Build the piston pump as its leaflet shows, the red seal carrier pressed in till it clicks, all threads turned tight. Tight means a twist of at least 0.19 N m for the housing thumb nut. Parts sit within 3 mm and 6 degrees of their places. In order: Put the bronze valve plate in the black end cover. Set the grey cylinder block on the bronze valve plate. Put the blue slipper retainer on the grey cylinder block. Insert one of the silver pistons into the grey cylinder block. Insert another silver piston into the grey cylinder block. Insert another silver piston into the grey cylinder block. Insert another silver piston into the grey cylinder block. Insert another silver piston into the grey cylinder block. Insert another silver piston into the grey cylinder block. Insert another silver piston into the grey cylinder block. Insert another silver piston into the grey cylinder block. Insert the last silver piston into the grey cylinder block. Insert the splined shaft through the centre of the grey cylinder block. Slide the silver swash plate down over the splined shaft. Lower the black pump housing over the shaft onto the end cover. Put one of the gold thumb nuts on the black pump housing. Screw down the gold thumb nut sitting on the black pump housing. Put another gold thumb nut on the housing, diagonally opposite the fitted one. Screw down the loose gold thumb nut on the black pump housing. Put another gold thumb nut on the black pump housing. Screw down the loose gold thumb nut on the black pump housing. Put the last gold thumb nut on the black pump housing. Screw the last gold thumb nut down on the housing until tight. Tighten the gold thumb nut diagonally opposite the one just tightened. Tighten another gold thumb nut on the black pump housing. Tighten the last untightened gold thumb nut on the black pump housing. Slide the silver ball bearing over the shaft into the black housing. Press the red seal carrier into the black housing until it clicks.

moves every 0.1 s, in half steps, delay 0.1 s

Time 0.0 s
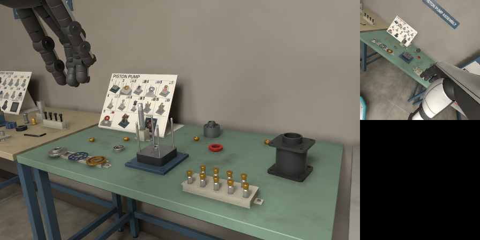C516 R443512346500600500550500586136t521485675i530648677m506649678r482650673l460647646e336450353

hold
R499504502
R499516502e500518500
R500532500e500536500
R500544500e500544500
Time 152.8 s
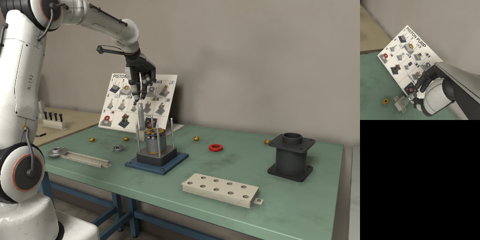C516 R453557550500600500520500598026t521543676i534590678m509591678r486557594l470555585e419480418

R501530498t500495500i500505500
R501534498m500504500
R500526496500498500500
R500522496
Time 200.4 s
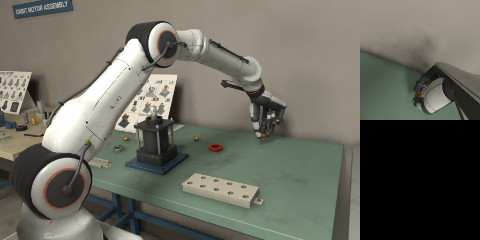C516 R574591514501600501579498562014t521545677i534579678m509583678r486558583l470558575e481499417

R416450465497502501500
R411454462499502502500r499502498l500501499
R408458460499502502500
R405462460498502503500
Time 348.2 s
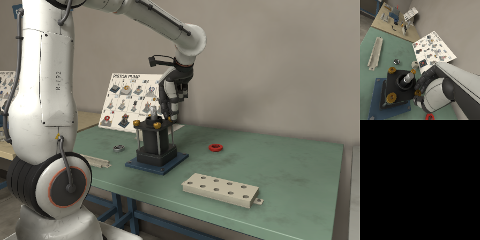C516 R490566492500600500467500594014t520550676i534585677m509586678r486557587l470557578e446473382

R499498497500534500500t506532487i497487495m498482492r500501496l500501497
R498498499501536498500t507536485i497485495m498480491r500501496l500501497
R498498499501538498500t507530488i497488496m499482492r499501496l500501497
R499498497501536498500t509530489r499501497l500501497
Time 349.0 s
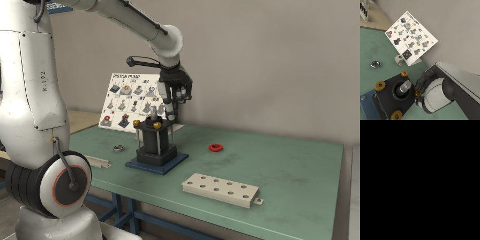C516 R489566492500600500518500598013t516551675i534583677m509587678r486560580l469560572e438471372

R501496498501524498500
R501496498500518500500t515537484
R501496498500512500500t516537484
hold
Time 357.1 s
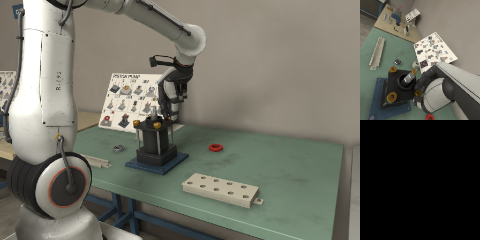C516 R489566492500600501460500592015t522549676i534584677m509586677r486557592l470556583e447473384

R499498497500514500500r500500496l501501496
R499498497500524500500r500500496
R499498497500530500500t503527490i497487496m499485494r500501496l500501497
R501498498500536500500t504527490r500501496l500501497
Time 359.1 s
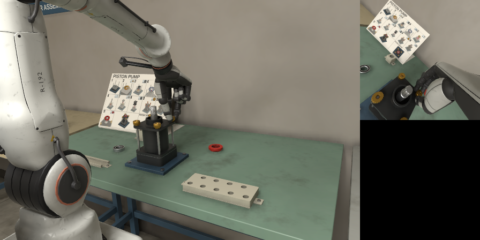C516 R488566492501600501534499594013t515551675i535581677m508589679r485561580l469559572e437471370

Rt500499500i499502500m499501500
R505498499t501499499i499502499m500501499
Rt501498500i499502500m500502500
Rt503493501i499506500m500505500r500498503l500499502
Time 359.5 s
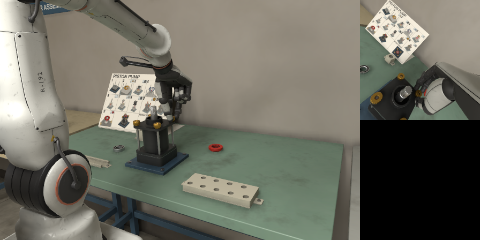C516 R489566492501600501535499594019t515548675i534585677m507590678r485561580l469559572e437471371

Rt505492501i499508500m501503499r501495505l500499505
Rt505494501i499508500m501501499r500498509l500498504
Ri500503501r500499505l501498507
R499494497m501499500r500500503l501498506
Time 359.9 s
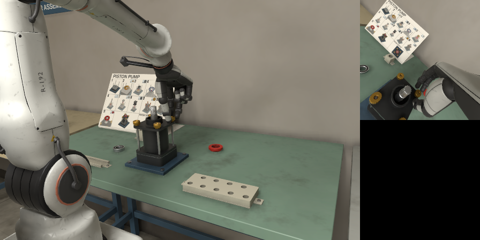C516 R489566492501600501535499594032t520540676i533594678m508593678r486557588l469557578e437471371

R499480497t501501500r500500503l501500504
R498464499i500499500r500500503l501500502
R497452501500502500500r500500503l501500502
R491446504497506501500r500500503
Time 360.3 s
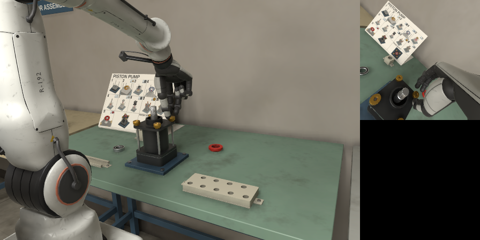C516 R489559492501600501535499594030t521541676i534592678m509592678r486557591l470556583e436471369

R480442511497508501500r500500503l500499502
R463450523497510501500
R446468533497514501500
R438488538499514502500l501500500
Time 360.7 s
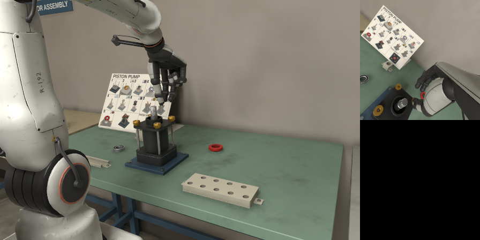C516 R481549496501600499543501590030t521541676i533592678m509592678r486557593l469555585e436471369

R442510535499512502500
R454530526499510502500
R468548518499510502500
R482554510499508502500
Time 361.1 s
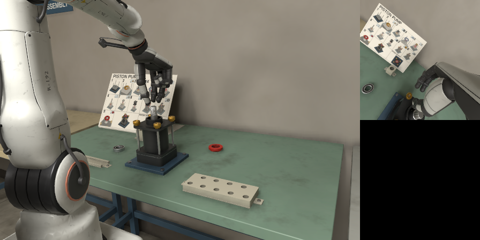C516 R471555503500600498551502586030t521541676i533592678m509592678r486557594l470555585e437471374

R492548502
R499538497
R502530497
R501522498
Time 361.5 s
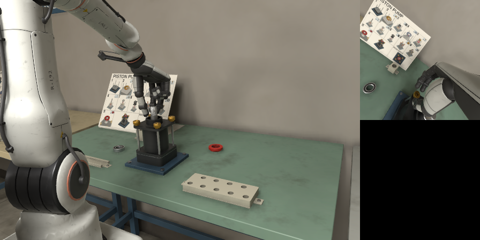C516 R470564503500600497552502585030t521541676i533592678m509592678r486557594l470555585e438471377

R501516498
R501510498
hold
hold
Rt500500501
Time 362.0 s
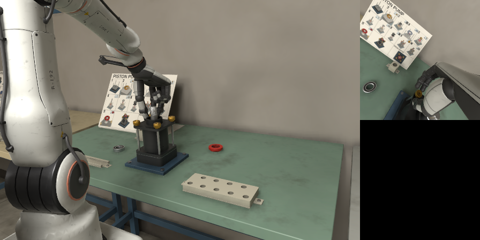C516 R470566504499600498552502585030t521541677i533592678m509592678r486557594l470555585e438471377

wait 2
Rt501499500
R500502496t500505500i500494500m500495500
R502500497t500506500
R502496497i500494500m500495500
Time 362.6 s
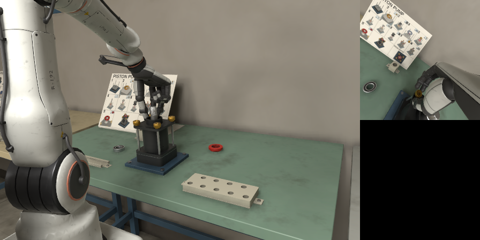C516 R470566503499600498552502585023t521544677i534588678m509589678r486557594l470555585e438472377

Rt500506500i500494500m500501500
Rt500505500i500497500m500501500
Rt500501499m500498499
R501498498501504498500t501514495i498492497m500491497r500500498l500500498
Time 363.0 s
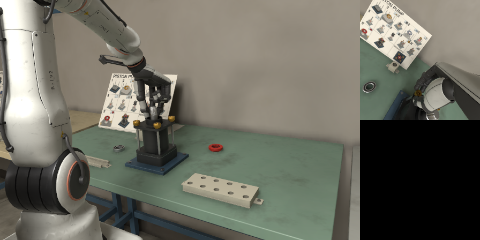C516 R470566503499600498552502585018t521548677i534586679m509590678r486557594l470555585e438471377

R501498498501514498500t503528489i497485494m499485494r500500496l501500496
R499498497500524500500t504535486i497482493m499483493r500500496
R499498497500532500500t503527490i498486495m499487495r500500496l501501496
R502498497500536500500t505528490i497486495m499486494r500500496l501501496
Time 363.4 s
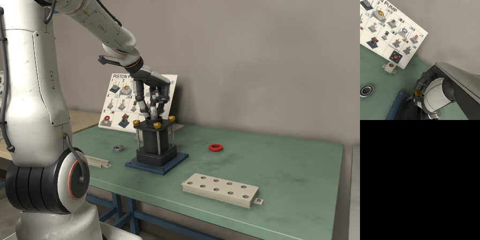C516 R470566504500600499566501575014t520550676i534583678m509588678r486557589l470556581e438472378

R502498497500536500500t506532487i496484494m499484493r500501496
R502498497498536499500t506528490i496486495m499485494r500501496l500501497
R502498497498536499500t508531488i496484494m499483493r500501496l500501497
R503498495498536499500t510535485i496483493m499481491r500501496l500501497
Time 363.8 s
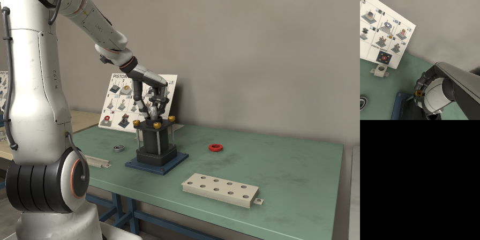C516 R470566504499600499584501555013t516551676i534582678m508588678r486558584l470557576e437472383

R501498494497536501500t512537484i496483493m499480491r499501497l500501497
R503498495497532501500r499501497
R504498493497528501500t514536485i496483493r499502498l500501498
R502498492497524501500t516536484l500501499
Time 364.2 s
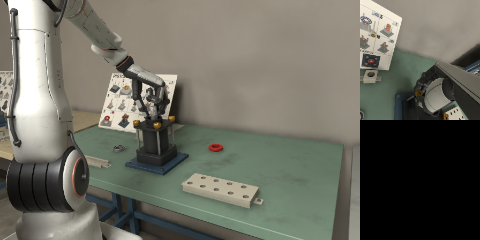C516 R470566504499600500594501534011t514552675i534581677m508588678r486559580l469558573e437473389

R502498492497518501500
R502498492497514501500t517536484m500479490r500502499
hold
Rt518536485i496483493
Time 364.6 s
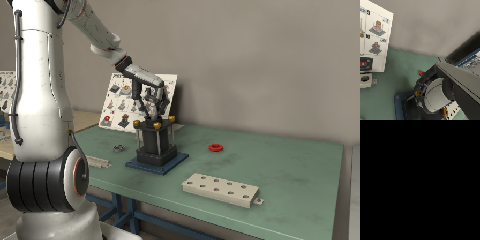C516 R470566504499600499597501525011t514552675i534581677m509588678r486561579l469559573e437474391

hold
Rt519536484
R502498492500500500500t511521493i497490496m499488495
R502498492500494500500t501502500i499499500m500499500
R502498492499476502500t499499500i499501500m500501500
R504498493499446502500t500499500i499502500m500501500
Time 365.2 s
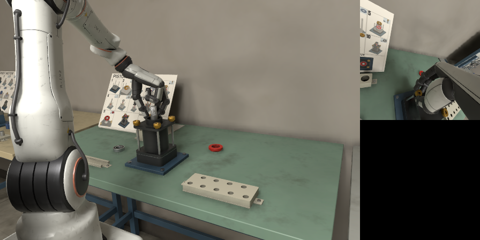C516 R470566504500600499595500530014t514550676i536582678m509589678r486561579l469559573e437473389

R504498493499428502500t500499499i499502499m500502499
R501498494500432500500t500499499i500502499m500503500
R501498494502438501500t502492500i499507500m500506500r500499502l500499502
R503498495502444501500t505491501i499507500m500504500r500497509l500499505
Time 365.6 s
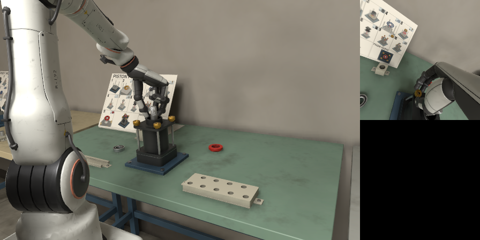C516 R470566503500600497570502572020t515548675i535586677m509592678r486561579l469559573e438472379

R504496498503466502500t505494501i498507500m500501500r500499507l500498505
R503496499503486502500t504498501i499502501m500497500r500499504l501498507
Rr500497505l501498506
Ri500498500r500497505l500500504
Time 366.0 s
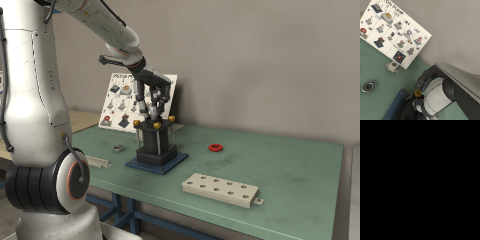C516 R470566503500600498552502585032t520540676i533594678m509593678r486559587l469556580e438471377

Rr500499506l501500502
Rr500501502l501500502
Rr500501502
Rl500499501
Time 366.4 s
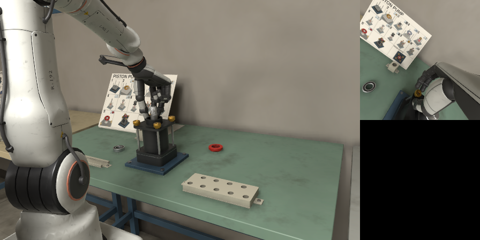C516 R470566503500600498552502585030t520540677i533592678m509592678r486557594l470556584e438471377

Rt501501500
hold
Rl501500500
hold
R501498498t500505500i500497500m500495500
hold
R504498498i500496500m500495500
Rt500504500i500496500m500499500
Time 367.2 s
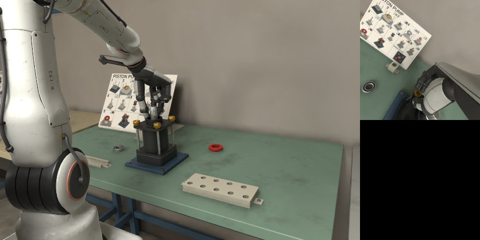C516 R471566503500600498552502585022t521545677i533589678m509588678r486557594l470556584e438471377

Rt500504500
Rt500504500i500501500m500501500
Rt501510497i499496499m500494498r500500499l500500499
Rt502522492i498489496m499488495r500500496l500500496
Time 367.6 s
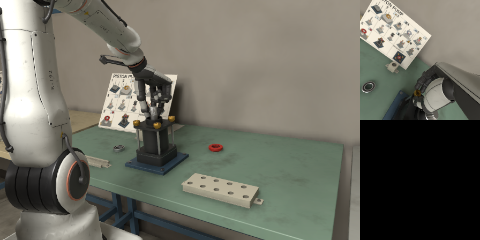C516 R471566503500600498552502585018t521548677i533588678m509587678r486557594l470556584e438471377

Rt503528489i498485495m499485494l501500496
Rt503525490m499488494r500500496l501501496
R500498500500504500500t503526491m500488495r500500496l501501496
R500496500500514500500r500500496
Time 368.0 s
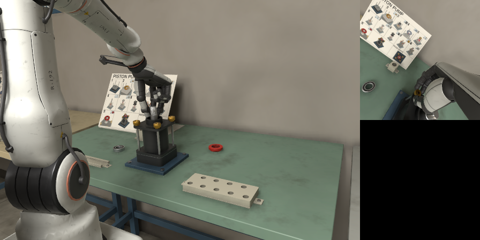C516 R471566503500600498553502585014t521550676i534586677m508584677r486557588l470556579e438471377

R500498500500524500500t503528490i497486496m500488495r500501496l500501497
R498498499500532500500t504532488i497484495m499485494r500501496l500501497
R499498497500536500500t505535485i497482494m499483493r500501496l500501497
R501498498498536499500t507537484i497482493m499482491r499501496l500501497
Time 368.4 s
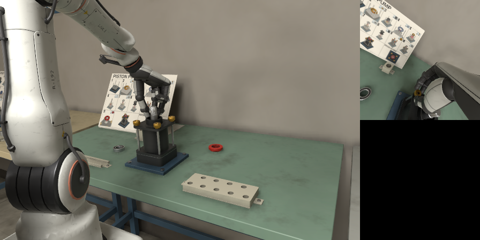C516 R471566503499600499571502571013t518550676i534585678m509585678r486558583l470558575e438472379

R501498498498536499500t509534486m499482492r499501497
R501498498498536499500t509528489i497488495m498485493r499502498l500501498
R501498498498536499500t511529489i497487495m498484493r500502498l500501498
R501498498500534500500t513533487i496486495m499483492r500502499l500501499
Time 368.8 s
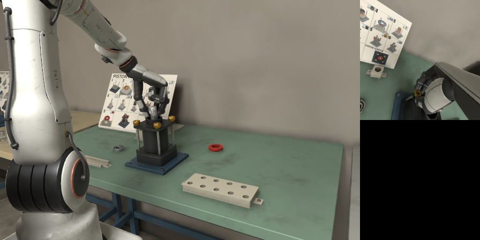C516 R470566504499600499587501549012t515551675i535584677m508585677r486559580l469559572e437472384

R502498497500532500500t514536485i496483494m499481491r500502499
R502498497497528501500t516536485m499481491
R502498497497524501500i495483493
R502498497498518499500t517536484
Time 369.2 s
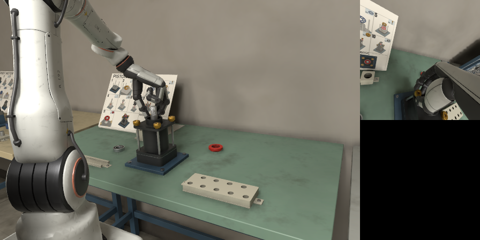C516 R470566504499600499595501530011t514551675i535583677m508584677r486561579l469560572e437473389

R502498497498512499500
R500498500499506502500t518536484i496480492m500486493
hold
hold
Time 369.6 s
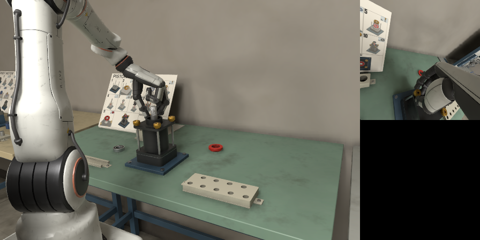C516 R471566503499600499597501525010t515552675i535585677m508581676r486561579l469560572e437474391

R500498500500496500500t510521493i497488496m500492496
R502498501500486500500t500502500i499499500m500499500
R502498501500456500500t499499500i499501500m500501500
R500498500499428502500t500499500i499502500m500502500
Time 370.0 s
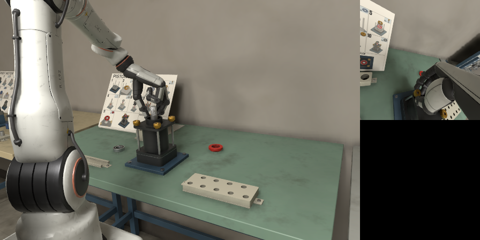C516 R471566503500600498592501540013t514549676i535586678m508581676r486561579l469560572e437473387

R500498500502426501500t500499499i500502500m500503500
R500498500502436501500t500498500i500502500m500503500
R499496497502442501500t503493500i500506500m500507500r500499502l500499502
R501496498503456502500t505492501i500505500m501508501r500497509l501497508
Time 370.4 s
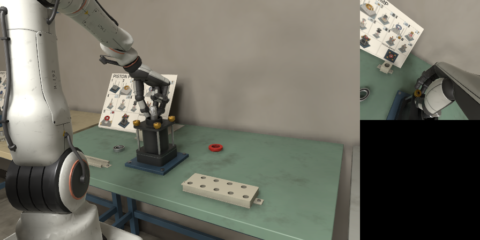C516 R471566503500600496560503580021t515546675i534590678m508587677r486561580l469559572e438472378

R501496498503480502500t505494501i499502500m502508501r500499507l501498505
Rt503498501m501503501r500499504l501498508
R501498498502500501500t502500500m500500501r500497505l501499506
Rm500498500r500498507
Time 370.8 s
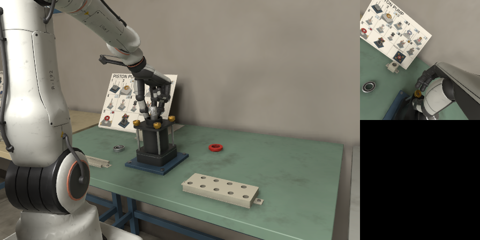C516 R471566504500600498552502585031t520540676i533592678m509593678r486558588l469556582e438471377

Rm500499500
Rt501504500i500496500m500495500l500500501
Rm500495500
Ri500496500m500495500
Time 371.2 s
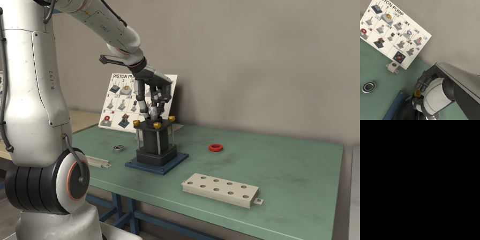C516 R471566503500600498553502585024t521543676i533589678m509589678r486557593l469556584e438471377

R499498497t500503500i500495500m500495500
Rt500503500m500495500
Ri500495500m500500499
Rt500503500i500501500m500500499
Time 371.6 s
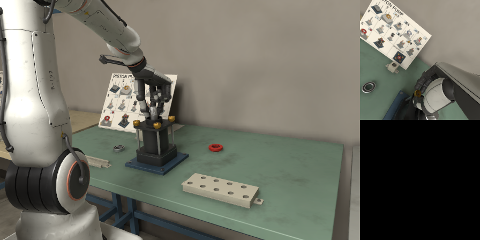C516 R471565504500600498553502585018t522546676i534585678m509587678r486557594l469556584e438471377

Rt501512497i499493498m500491497r500500498l501500499
Rt502524492i498488495m499485494r500500496l501501496
Rt503526491i498485495m499484494r500500496
R499500497500506500500t503527490i497486495m499484493r500500496l501501496
R499498497500516500500t502525491i497487496m500486494r500500496l501501497
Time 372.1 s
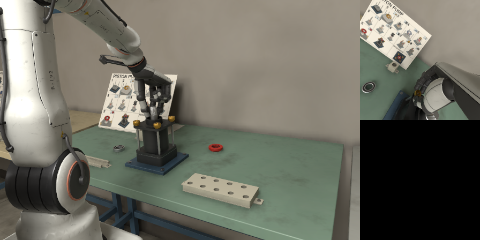C516 R471566503500600498553502585014t522549676i534584678m509585678r486557590l470557581e438471377

R499500497500524500500t503526490i497487495m499485493r500501496l501501497
R499500497500532500500t504530488i497484494m499483492r500501496l500501497
R499500497500536500500t505534486i497483493m499480491r500501496l500500497
R502500497498536499500t507532487m499481491r499501496l500500497
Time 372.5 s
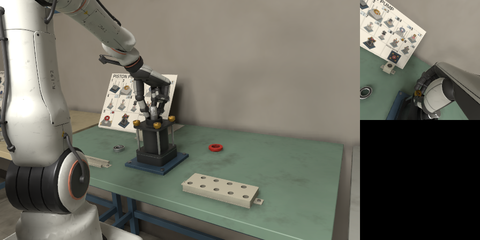C516 R470566504499600499569502572013t519550675i534583677m508585678r486558585l470558577e438472379

R502498497498536499500t508525491i497488496m499483493r499501496l500501497
R502498497498536499500t509529488i496486495m499482491l500501497
R502500497498536499500t511533486i496484494m500479490r500502498
R502500497500534500500t512535485i496483493
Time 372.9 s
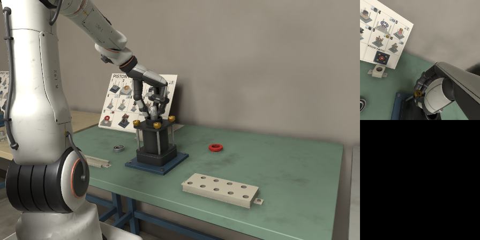C516 R470565504499600499586501551013t516550675i534583677m508585678r486558580l469559573e437472384

R502500497500532500500t513535485r500502499
R502500497497528501500t514535485r499502499
R501500498497524501500t515535485m498479490
R502500497497518501500
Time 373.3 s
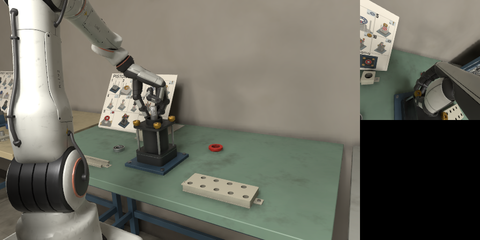C516 R470566504499600499595501531012t514550675i535582677m510585678r486561579l469559572e437473390

R500500496498512499500
R501500494500506500500t517535485i495483493
hold
Rt518535485m499478489
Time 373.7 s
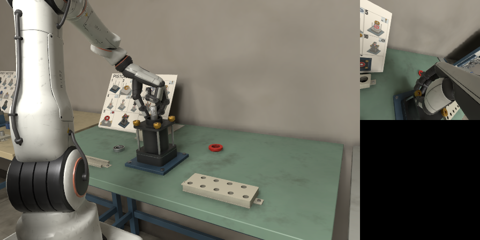C516 R470566504499600500597501525011t515551675i535582677m508585678r485561579l469559572e437474391

hold
R503500495499498502500t510518494i497491497m500489495
R503500495499494502500t499500500i500499500m500499500
R501500494500474500500t499499500i500501500m500501500
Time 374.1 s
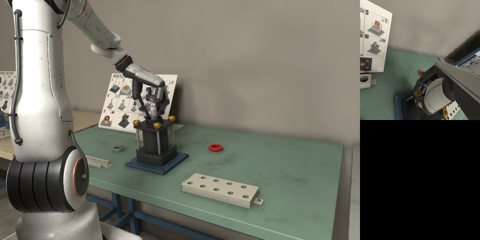C516 R470565504499600499596501527013t516550675i535582677m509585678r485561579l469559572e437474391

R501500494500442500500t499499500i500502500m500502500
R501500494500426500500t500499500i500502500m500502500
R502498497502430501500t500498500i500502500m500503500
R499498497502440501500t503493500i499506500m500507500r500498505l501498504
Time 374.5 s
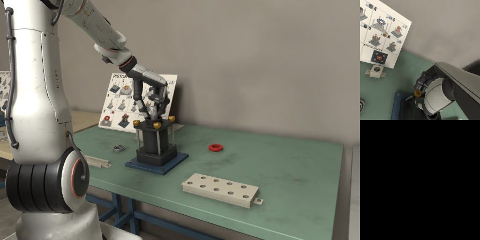C516 R471566503500600497577502564018t515547675i535586678m508587678r485561579l469559572e438472380

R501498498502446501500t504494501i499507500m500507500l500498504
R501498498503466502500t505496501i498506500r500498510l501498508
R503496499i499502500m501500500r500498507l501498506
Rt503499501i500499500r500500505l500500504
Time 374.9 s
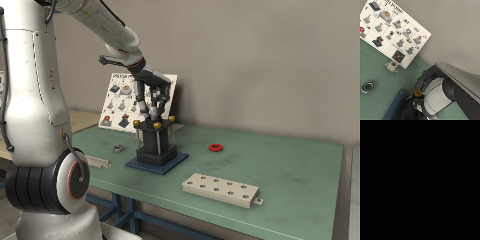C516 R470566503500600497552503585031t519541676i534593678m508594678r486558587l469557579e438472377

Ri500499500m500498500r500500503l500500502
Rr500500503l501500503
Rt500503500i500498500m500497500r500499503l501499503
R501498498t500506500i500496500m500495500r500499502
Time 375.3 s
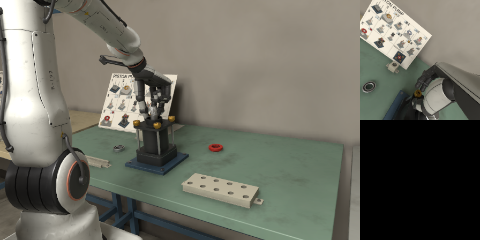C516 R471566503500600498552502585030t521541677i534592678m509592678r486558592l469556583e438471377

Rm500495500
Rt500505500i500496500m500495500
Rt500505500i500496500m500495500
Rt500505500m500499500
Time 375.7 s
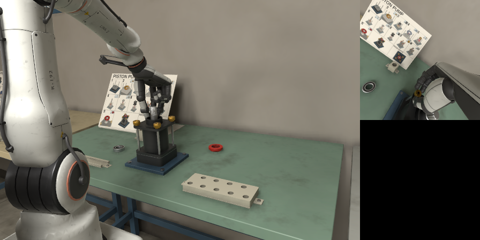C516 R471566503500600498553502585019t521546677i534587678m509587678r486557593l470555584e438471377

Rt500500499i500496500
Rt501509497i499497499m500495498
Rt502524492i498490497m499487495r500501497l501501497
Rt503531489i497488495m499484493r500500496l501501496
